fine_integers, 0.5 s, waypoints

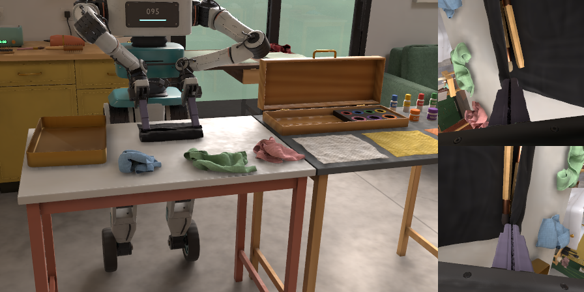R 374 -64 40, 72 1 -69, 69 -1 72, 2. L 372 121 41, 72 1 -69, -69 1 -72, 2. Base. Camera 2111 -300 618, -90 27 -35, 27 96 3
37366,-6442,3951,17542,17498,7591,156,37198,12071,4053,-17314,17479,-7291,185,0,0,0

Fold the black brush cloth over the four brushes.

37066,-6465,3768,17716,17589,7447,137,36907,12142,3872,-17474,17632,-7156,221,1,3,2
